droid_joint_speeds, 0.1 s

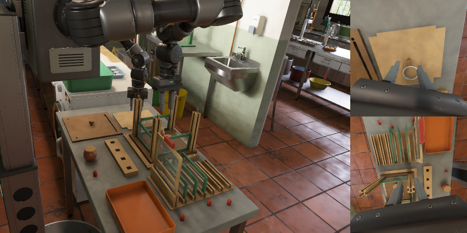R joints 104 17 -121 127 -67 -3 103, 401 -175 305, 1 -10 -99, -100 -4 0, 30. L joints 73 25 -123 72 -48 -3 24, 525 279 69, 0 0 -100, 90 -44 -1, 45. Torso joints 927. Base. Camera -183 -975 762, 56 70 -45, 81 -57 12

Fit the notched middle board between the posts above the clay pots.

[0.08, 1.03, -0.18, 0.24, 0.14, -0.16, -0.95, 0.73, -0.03, -0.02, -0.01, -0.07, 0.03, 0.02, -0.03, 0.59, 0.001, 0.000, 0.000, 0.00]
